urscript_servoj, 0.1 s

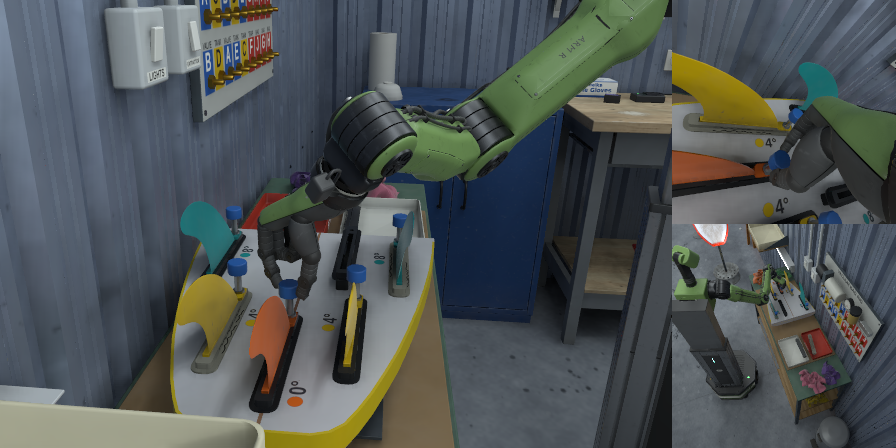R joints 22 41 83 -109 87, 458 -541 158, 0 -1 -100, -25 -97 1, 14, tips 14 27 125, 15 66 125, 6 45 69, -10 42 62. Torso joints 778. Base. Camera 1021 -231 485, -85 -38 -36, -41 91 1
servoj([0.3869, 0.7127, 1.4403, -1.8983, 1.5245])
rq_move(219)
set_thumb([0.014, 0.027, 0.125])
set_index([0.015, 0.066, 0.125])
set_middle([0.006, 0.045, 0.069])
set_ring([-0.010, 0.042, 0.062])
set_torso([0.778])
set_base([0.000, 0.000, 0.0000])

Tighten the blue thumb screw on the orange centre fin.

servoj([0.3887, 0.7122, 1.4385, -1.8987, 1.5244])
rq_move(208)
set_thumb([0.011, 0.025, 0.125])
set_index([0.019, 0.069, 0.125])
set_base([0.000, 0.000, 0.0002])
